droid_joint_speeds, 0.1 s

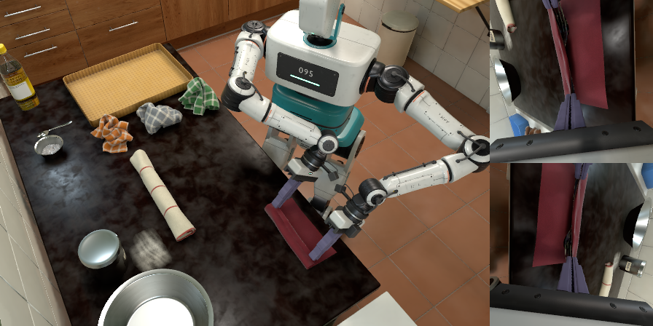R joints 94 -18 -110 89 -114 98 47, 427 71 804, 57 -30 -77, 68 -35 64, 2. L joints 69 71 -88 116 57 -41 -60, 522 250 787, 57 -30 -77, -68 35 -64, 2. Torso joints 273. Base. Camera 1124 366 1897, -55 -33 -77, -51 86 0

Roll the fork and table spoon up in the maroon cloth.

[0.00, 0.00, 0.00, 0.00, 0.00, 0.00, 0.00, 0.99, 0.00, 0.00, 0.00, 0.00, 0.00, 0.00, 0.00, 1.00, 0.000, 0.000, 0.000, 0.00]
